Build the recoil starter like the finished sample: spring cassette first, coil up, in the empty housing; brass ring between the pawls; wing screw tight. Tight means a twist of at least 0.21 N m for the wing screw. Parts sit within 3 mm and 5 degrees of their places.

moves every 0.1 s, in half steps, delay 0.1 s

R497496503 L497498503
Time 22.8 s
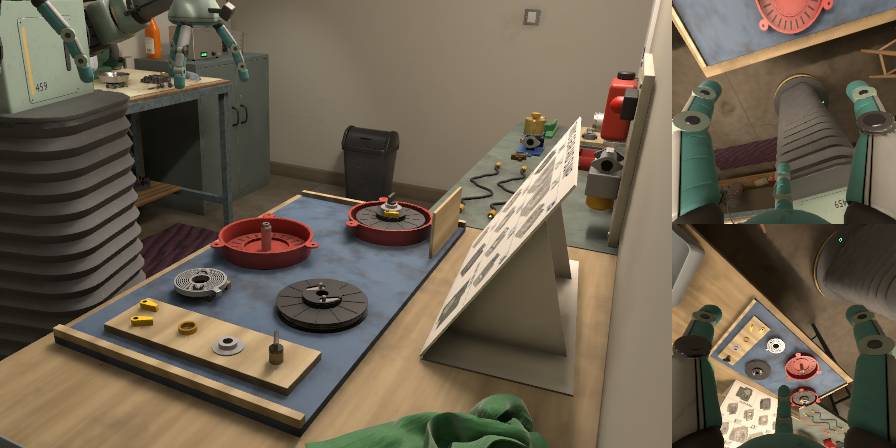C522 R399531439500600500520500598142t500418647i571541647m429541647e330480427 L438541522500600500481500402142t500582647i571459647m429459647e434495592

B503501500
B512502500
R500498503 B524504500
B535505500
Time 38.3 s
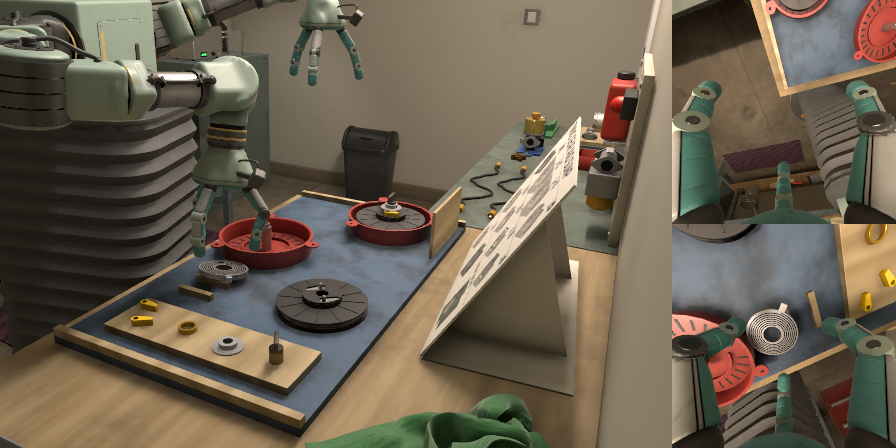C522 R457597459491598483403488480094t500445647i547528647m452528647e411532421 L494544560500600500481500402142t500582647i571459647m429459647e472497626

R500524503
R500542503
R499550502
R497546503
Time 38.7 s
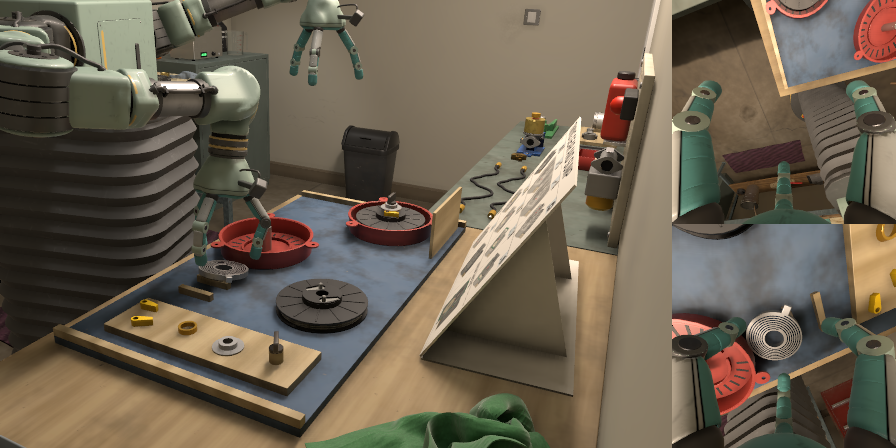C522 R457603459491598483403488480094t500445647i547528647m452528647e412535422 L494544560500600500481500402142t500582647i571459647m429459647e472497626

R497534503
R497520503
R499512502
hold
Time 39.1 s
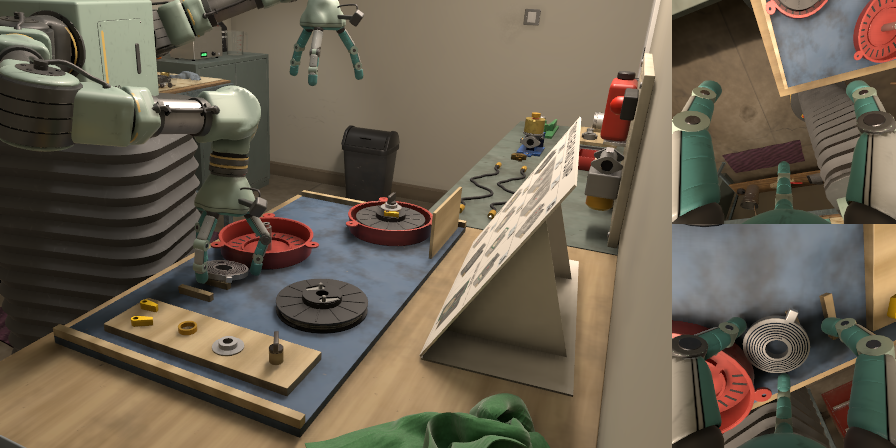C522 R457608460491598483403488480094t500445647i547528647m452528647e412538422 L494544560500600500481500402142t500582647i571459647m429459647e472497626

hold
hold
Rt500504500i497498500m503498500
Rt500512500i490494500m510494500
Rt500512500
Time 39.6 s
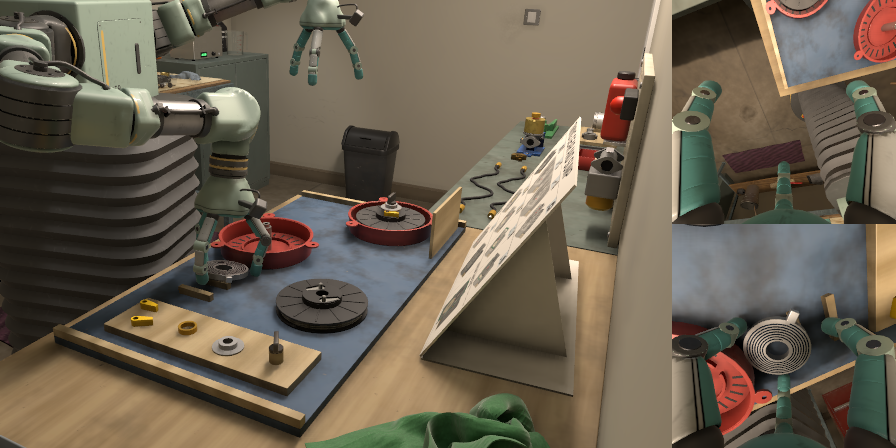C522 R457608460492598483403489480093t500446647i547527647m453527647e412538422 L494544560500600500481500402142t500582647i571459647m429459647e472497626

Rt500507500i495497500m506497500
Rt500503499i497498499m505496499
Rt500508499i491495498m511491498
Rt500513498i487492497m516488497
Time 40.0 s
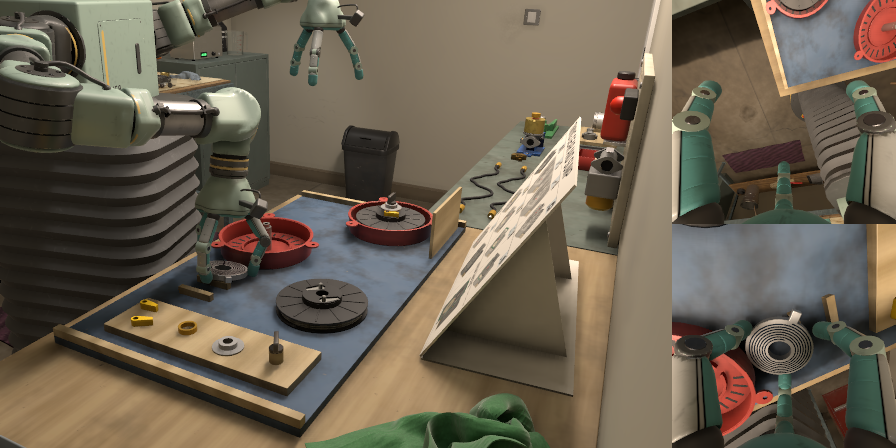C522 R458608460492598483403489480079t500451647i538522647m458526647e412538422 L494544560500600500481500402142t500582647i571459647m429459647e472497626

hold
Rt500518497i488493497m517487496
hold
Rm517486496
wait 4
Rm516485496
hold
hold
hold
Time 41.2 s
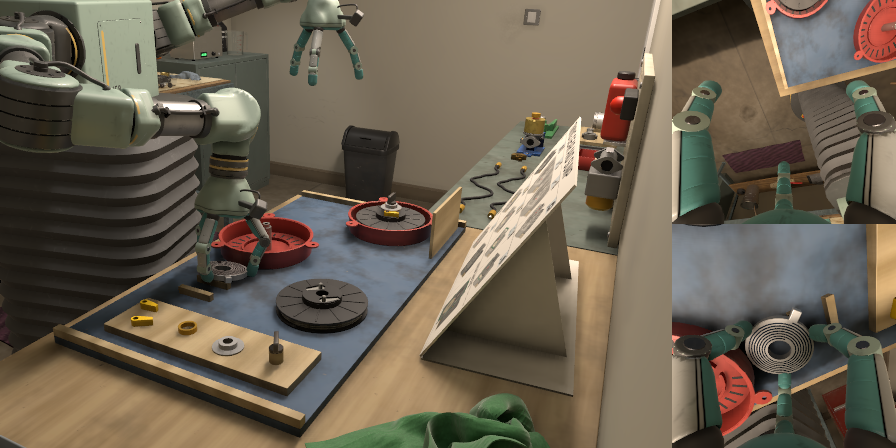C522 R457608460492598483403488480074t500452646i534520646m460524647e412538422 L494544560500600500481500402142t500582647i571459647m429459647e472497626

hold
R497498500i488492497m516484496
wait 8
Ri490492497m516484495
hold
hold
R497494500
R497490500
R496484499
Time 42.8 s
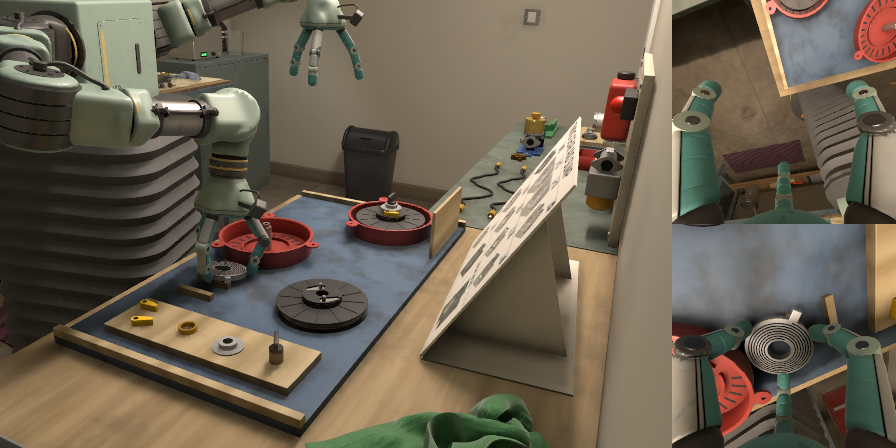C522 R457608459491598483403488480073t500452646i534520646m459523647e411538422 L494544560500600500481500402142t500582647i571459647m429459647e472497626

R496476499
R497466500
R499456502500504500500
R502444507503514497500
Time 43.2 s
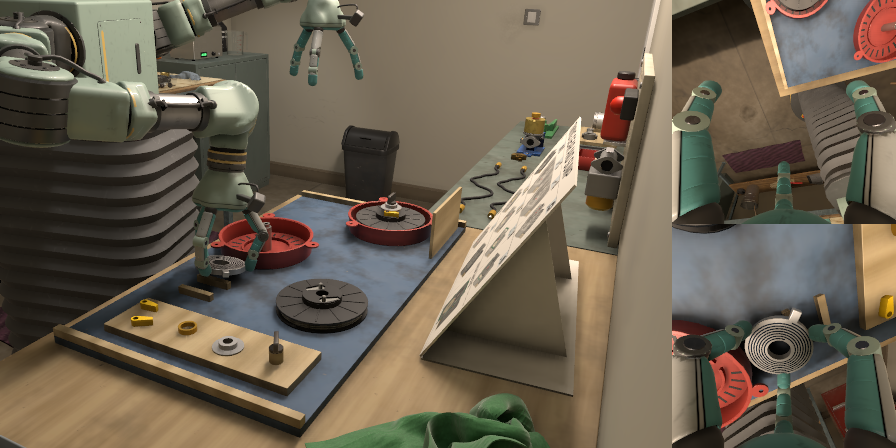C522 R457604459491598483403488480073t500452646i534520646m459523647e411536421 L494544560500600500481500402142t500582647i571459647m429459647e472497626

R505436518505528497500
R522440551509546492500
R541450586511562491500
R555468614513574488500i491491498m515483496
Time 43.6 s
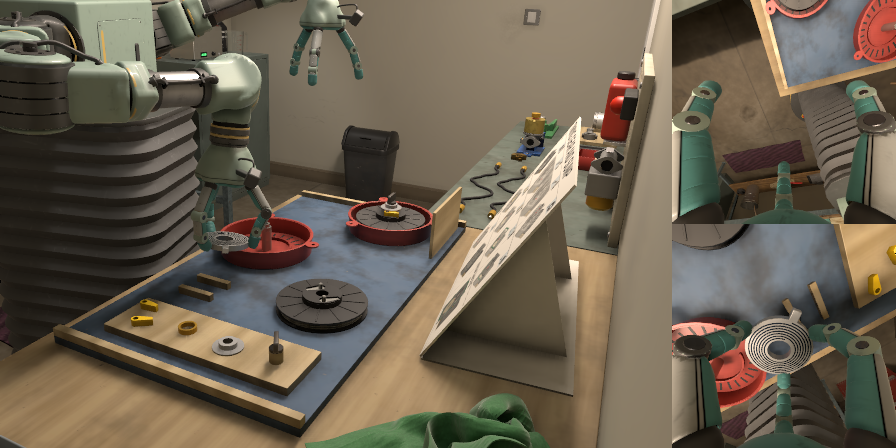C522 R459595463492599488400492498073t500452646i534520646m459523647e411533422 L494544560500600500481500402142t500582647i571459647m429459647e472497626

R556482621512578486500
R547496605510574485500
R534504580508566485500
R519512548506548490500
